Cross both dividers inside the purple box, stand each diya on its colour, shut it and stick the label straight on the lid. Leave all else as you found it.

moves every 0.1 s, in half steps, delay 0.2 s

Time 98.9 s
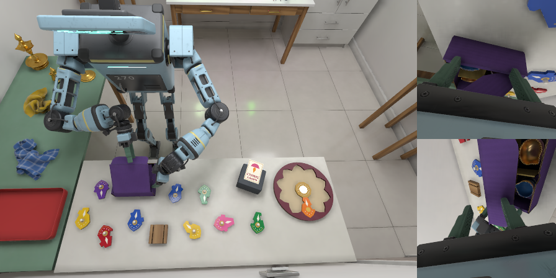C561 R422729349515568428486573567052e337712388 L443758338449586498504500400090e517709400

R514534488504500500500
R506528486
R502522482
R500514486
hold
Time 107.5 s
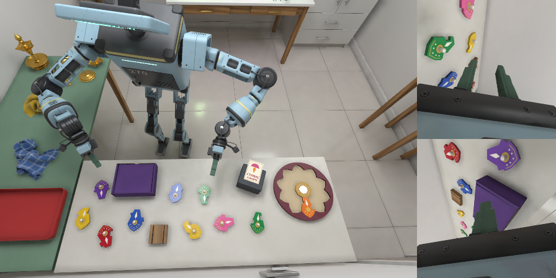C561 R382737346533579449460561569000e312704429 L513734331477534409492406467036e573686435

B492520472
B495513482
B498505492
hold
hold
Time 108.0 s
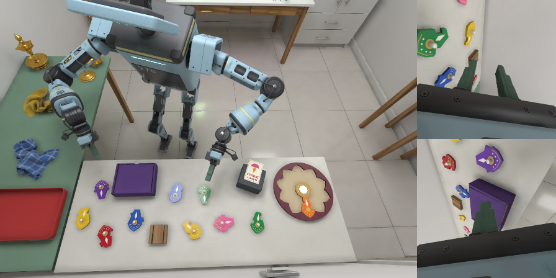C561 R379737354527579445468561572000e320704447 L508735326468534412489406468036e579686420

hold
hold
hold
hold
hold
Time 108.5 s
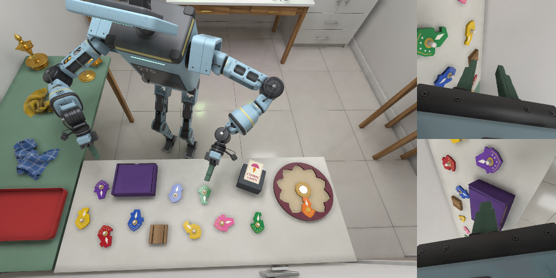C561 R379737354528579446468561573000e320704447 L508735326468534412488406468036e579686420

R512504484498490501500 L514502510500498500500
R526510463497478499500 L532502523498496501500
R544516440495464497500 L552504538496494499500
R556520424493456498500 L568508550496492499500
R561522418493454498500 L578508557496494499500
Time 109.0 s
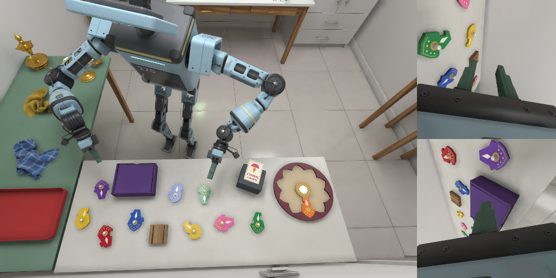C561 R382739349534578448461562568000e322704444 L512735329470533411489406469036e580683422

R558522423493456498500 L583508558496496499500
R548518437494462500500 L589508558
R534514456496472499500 L593508557498502501500
R520508475496486501500 L597508556501506502500
R508502491498496501500 L599508555505510503500
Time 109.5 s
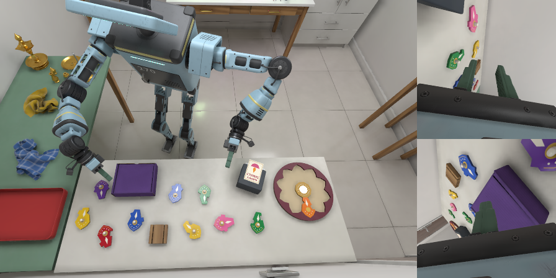C561 R397744330554575462440566544000e343705426 L535737344474530408489405472036e583665431

L599506555504510501500
R498500501 L597504556504506501500e494464521
L592504553504504501500e495472516
L582502548504500501500
L564502539504498501500
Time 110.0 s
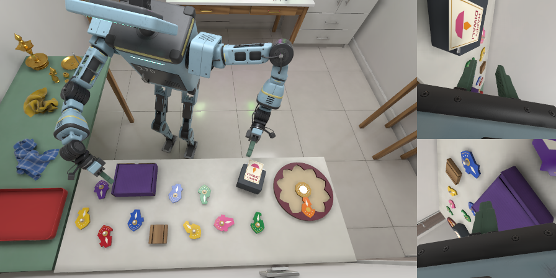C561 R399745328556574463438567541000e348704422 L561738360467532411488405470036e582651438

L546500528
L523500514
L508502506
hold
hold
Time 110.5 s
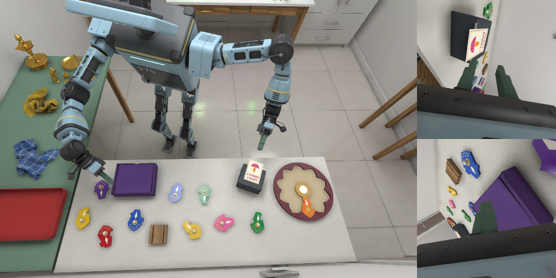C561 R399744328556574463438567541000e348704422 L574738368467534412488406468036e581647439

L500520494
L502540485
L501556477500498500500
L499558471
L495544464
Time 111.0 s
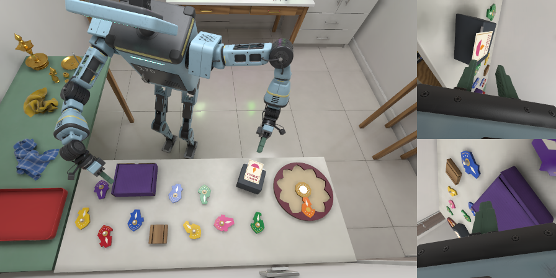C561 R399744328556574463438567541000e348704422 L574744366467534412488406468036e582651438

L489522459
L485510459
L486504462
L493502477
L498500492
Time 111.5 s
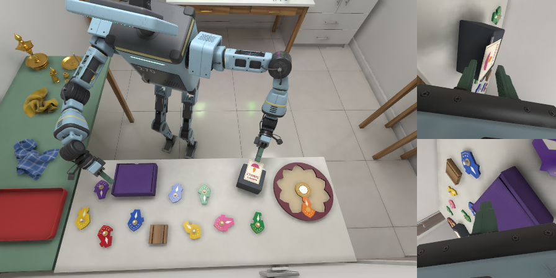C561 R399744328556574463438567541000e348704422 L572752355468534412489406468036e584662434

hold
L500500500500500500464
hold
hold
hold
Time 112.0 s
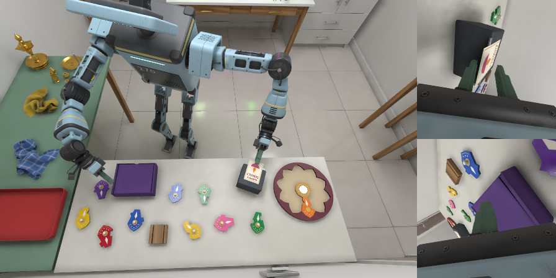C561 R399744328556574463438567541000e348704422 L571752353468534411489406468026e584664433

hold
L501502502
hold
hold
L501484504
L502462506
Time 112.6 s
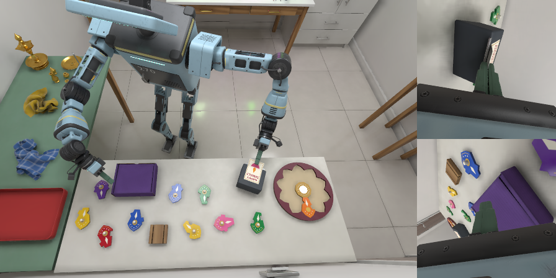C561 R399745328556574463438567541000e348704422 L571752353468534411488406469000e584664433

L502438508
L495430504
L467436494494498502500
L430450484489498505500e500486521
L401472478483496507500
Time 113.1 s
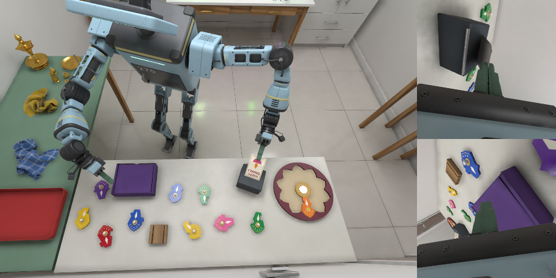C561 R399744328556574463438567541000e348704422 L570739355469534411489406468000e583653437

L387486479481496508500
L380496478481496508500
L378496479481496508500
L380498483485498507500
L380496485487498506500
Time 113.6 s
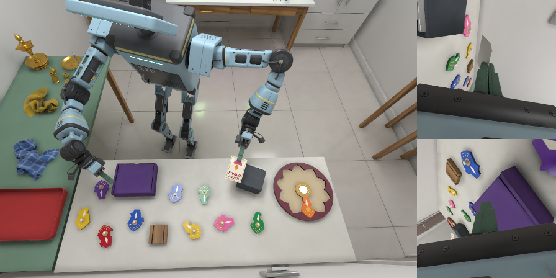C561 R399744328556574463438567541000e348704422 L542734349470518406496402483000e584659437

L378496485487500506500
L379498487489500504500
L382498491492500502500
L380498491494500502500
L379498494496498501500
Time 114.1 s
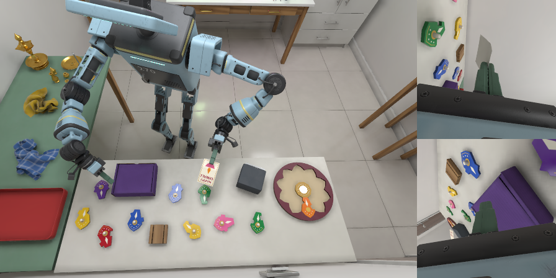C561 R399744328556574463438567541000e348704422 L509734345471506405501400493000e582682425

L377500494e434596441
L379502496502496499500e423588440
L382502497504494499500e409586442
L380506499508492500500e395584447
L382506499510490499500e384576450
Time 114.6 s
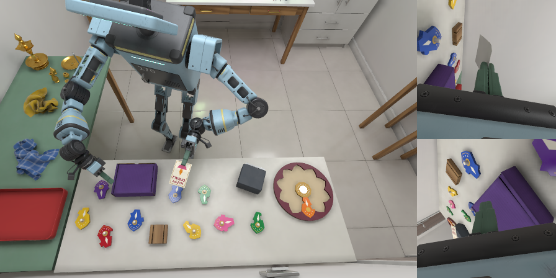C561 R399744328556574463438567541000e348704422 L476734343473505404502400494000e566708410

L380506499512488498500e371568454
L381508501515486495500e360558462
L384508503517484495500e351546471
L384512505520482496500e345536479
L392512504520480496500e350522490
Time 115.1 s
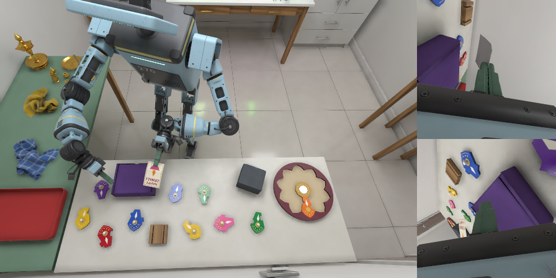C561 R399744328556574463438567541000e348704422 L444736343485517403501401483000e534728397

L401510506520482496500e360510500
L425508507515486495500e392500504
L449506505511490496500
L473502502
hold
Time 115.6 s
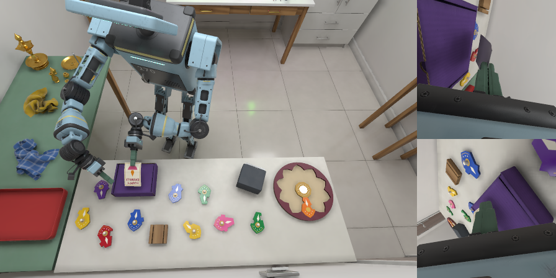C561 R399745328556574463438567541000e348704422 L419739344501533405500405467000e496733395

L500500500500500500500
hold
R502502499 L500504500
R513506500 L501518496
R530510501 L505536494
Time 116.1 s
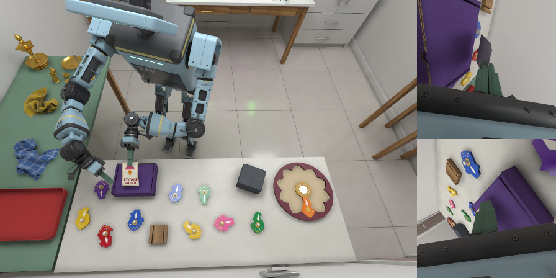C561 R399744328556574463438567541000e348704422 L417739344503534406501406466000e491733396

R547514502 L503546497
R560516504500498500500 L501550504
R566518505 L500546508
R564520503 L499542511
R551518503 L499536509
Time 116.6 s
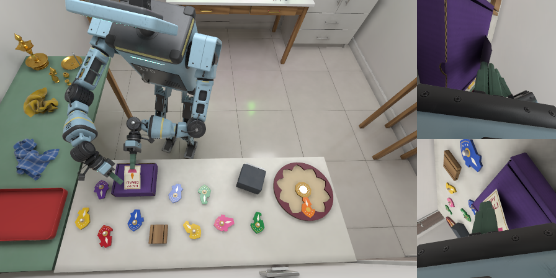C561 R410748328556574464438567541000e352706421 L417750344503534406501406466000e492735398

R538512501 L499530509
R519506500 L500518506
hold
hold
R500500500
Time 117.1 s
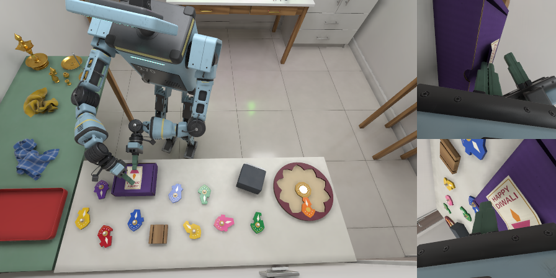C561 R420751329556574464438567540000e359708420 L417757346503534406501406466000e492738402

R500502500
R497512499
R493524498 L500500500
R493530498e504504501
R493528498
R496518499
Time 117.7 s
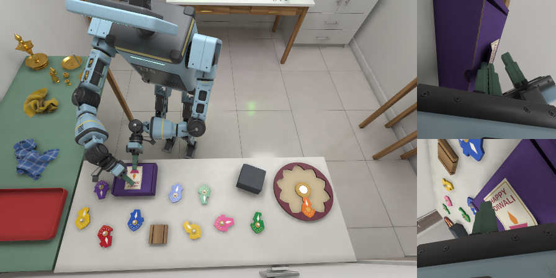C561 R420754329556574464438567541000e359709420 L417757346503534406501406466000e493738402

hold
hold
hold
hold
hold
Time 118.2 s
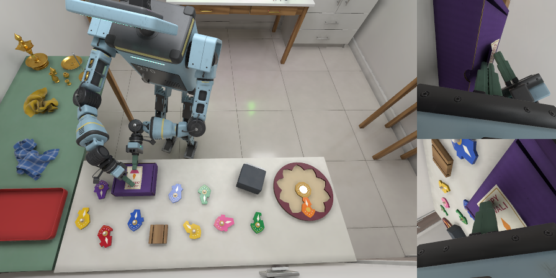C561 R419758328556574464438567540000e360710420 L417757346503534406501406466000e493738402

R499498498
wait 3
R500502500
R500504500
R500506500
R500508500
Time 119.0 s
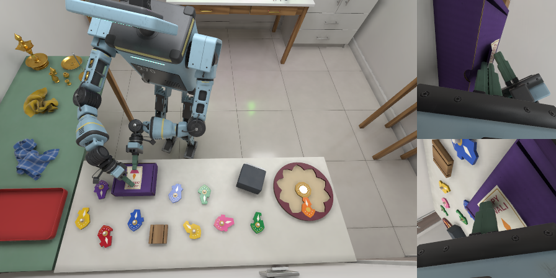C561 R419758328556574464438567540000e360710420 L417757346503534406501406466000e493738402

R500508500
R500508500
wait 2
R500510500 L499496498500500500510
L499492498500500500513
hold
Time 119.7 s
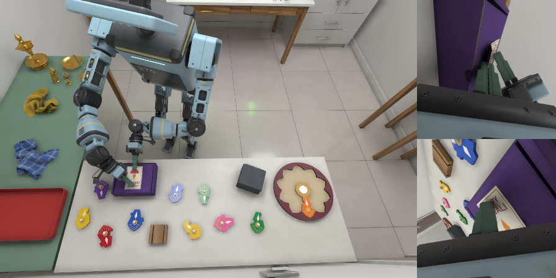C561 R419758328556574463438567540000e360710420 L417757346503534406501406466000e493738402

L501500502
L500494515
L500488527e500500500
L502484535e500502500
L509482535e503504503
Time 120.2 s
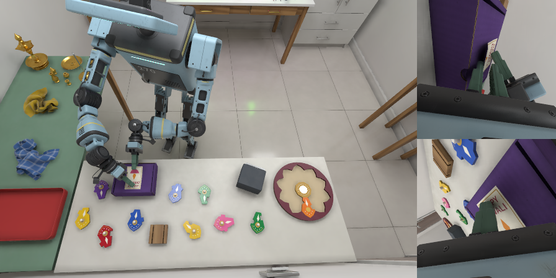C561 R419758328557574463438567540000e360710420 L417756346503534406500406466013e493738401

L524478538e518506505
L544472541501498502540e536506501
L567468540501498502540e556516512
L584462535500500500540e569530535
L591462524500500500540e575536552
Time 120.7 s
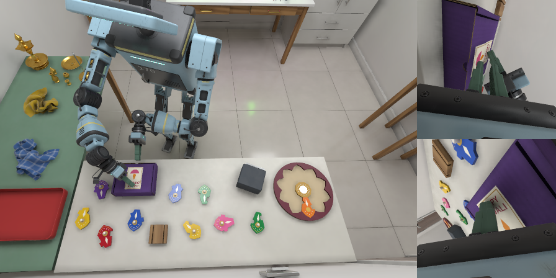C561 R419758328557574463438567540000e360710420 L422750357503534406501406466014e497739402

L588466515500498500527e570532558
L569474506497498499500e551524551
L549482504497498499500e535518539
L526492502e517510522
hold
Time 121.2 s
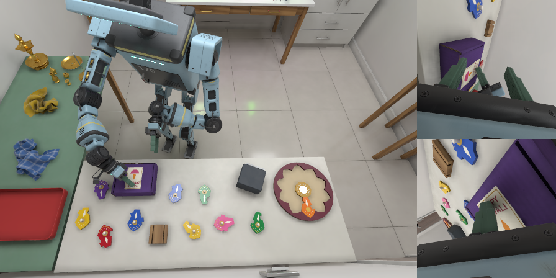C561 R419758328556574463438567540000e360710420 L444741364502535406501406465070e515747414

hold
hold
R500512500
hold
R500510500 L499502498
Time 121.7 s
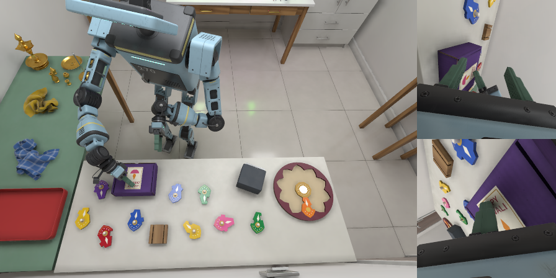C561 R419758328557574463438567540000e360710420 L447739364503534406501406466070e517748417

L499502496
hold
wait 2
R502492499
R501484504
R502480518
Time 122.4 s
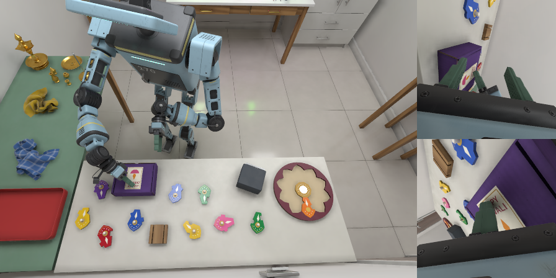C561 R419758328556574463438567540000e360710420 L447740364503534406501406466070e517748417

R498488534
R498498542
R499510538
R499520523500498500500
R500522508
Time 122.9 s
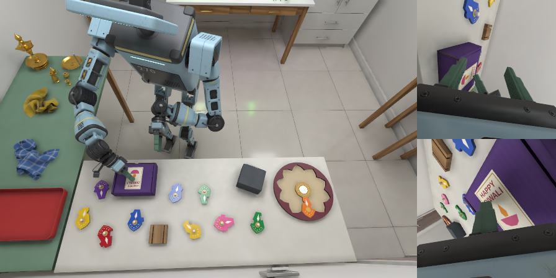C561 R419755335556574463437567540000e353711423 L447740364503534406501406466070e517748417

R500518500
R500512500
R500512500
R500510500
R500498500
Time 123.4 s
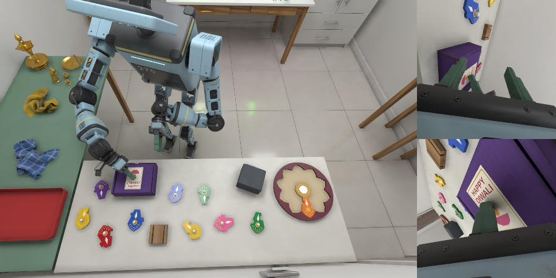C561 R419758337557574463438567540000e351714425 L447740364503534406501406466070e517748417

R501484504
R500478519
R498482534
R498498540
R499510538e471506522
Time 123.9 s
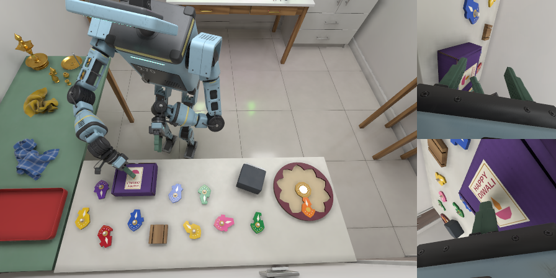C561 R419755340556574464437567540000e350713426 L447740364503534406501406466070e517748417

R499520525
R500520508
R500518500
R499512498
hold
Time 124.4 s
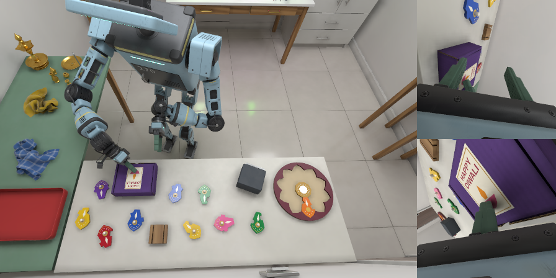C561 R418759346556574464437567540000e344715430 L447740364503534406501406466070e517748417

hold
hold
R500492500
R496472499500500500540
R482448502500500500540
R459440509500500500540
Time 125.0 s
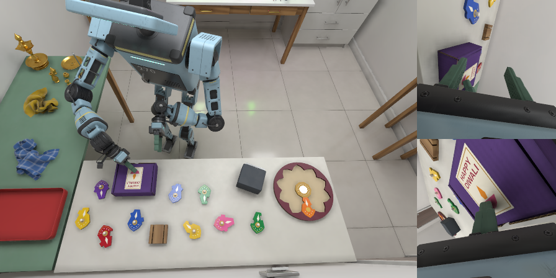C561 R418758346556574464437567540000e344715430 L447740364503534406501406466070e517748417

R429446516500500500540
R406460521500500500540
R402468520500500500527
R412472519
R433478514e463480528
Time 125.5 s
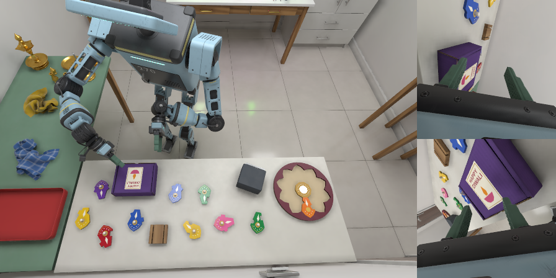C561 R401744350556574463437567540065e333710435 L447740364503534406501406466070e517748417

R455486510
R476492503
hold
R500500500
hold
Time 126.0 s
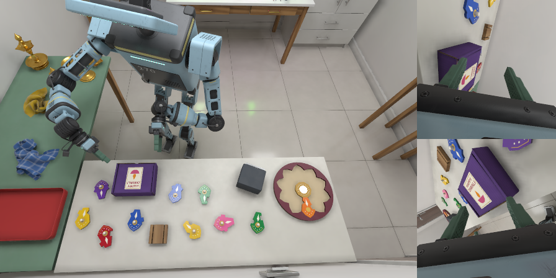C561 R388740353556574464437567540070e324706442 L447740364503534406501406466070e517748417

hold
hold
hold
hold
hold
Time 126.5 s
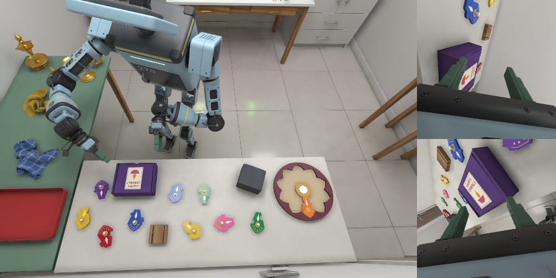C561 R388740353556574464437567540070e324706442 L447740364503534406501406466070e517748417

hold
hold
hold
hold
hold
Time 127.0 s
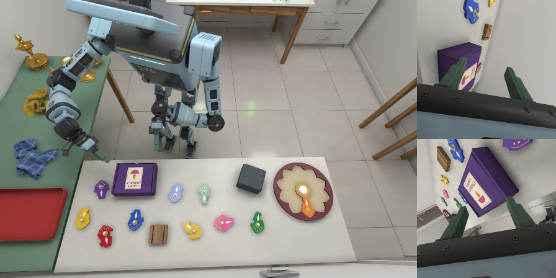C561 R388740353556574464437567540070e324706442 L447740364503534406501406466070e517748417

done
